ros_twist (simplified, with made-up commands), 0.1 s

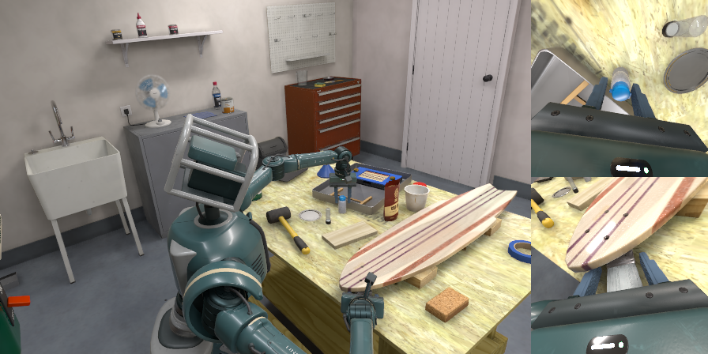R 435 -13 16, 32 82 -47, 93 -36 -1, 68. L 534 529 60, 0 0 -100, -97 25 0, 42. Base. Camera 129 -836 794, 5 92 -39, 99 -9 -8

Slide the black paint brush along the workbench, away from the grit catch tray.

right_twist: {linear: {x: 0.000, y: 0.000, z: 0.000}, angular: {x: 0.00, y: 0.00, z: 0.00}}
right_gripper: {position: 0.043}
left_twist: {linear: {x: 0.000, y: 0.000, z: 0.000}, angular: {x: 0.00, y: 0.00, z: 0.00}}
left_gripper: {position: 0.027}
cmd_vel: {linear: {x: 0.000, y: 0.000}, angular: {z: 0.00}}
